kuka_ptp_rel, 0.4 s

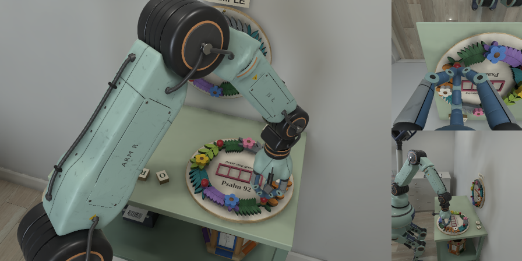R joints 38 26 107 9 39 -105, 354 -296 66, 0 -1 -100, 50 86 -1, 0, tips 0 -7 148, 6 4 148, -8 5 147. Torso joints 231. Base. Camera -280 -272 812, 72 19 -67, 29 -96 4

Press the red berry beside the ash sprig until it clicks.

PTP_REL {A1 -0.07, A2 0.72, A3 0.02, A4 0.14, A5 -0.72, A6 -0.12}
GRIP(0.0)
SET_thumb({thumb_x 0.0, thumb_y 2.8, thumb_z -1.6})
SET_index({index_x -4.0, index_y -2.6, index_z -2.4})
SET_middle({middle_x 2.0, middle_y -1.0, middle_z -2.0})
